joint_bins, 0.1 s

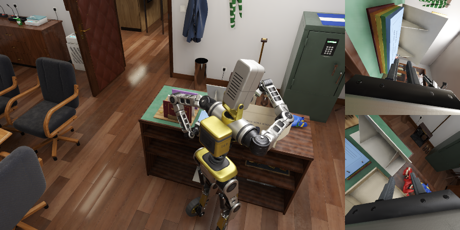R joints 87 -11 -69 62 -115 69 150, 530 212 1131, 39 51 -77, 88 4 47, 42. L joints 139 110 121 118 -91 -99 47, 170 364 890, 96 27 -8, 8 2 100, 21. Torso joints 466. Base. Camera -799 -767 2170, 39 67 -63, 85 -52 -2

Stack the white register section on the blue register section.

128 128 128 128 128 128 128 97 125 117 127 136 128 128 124 68 128 128 128 128
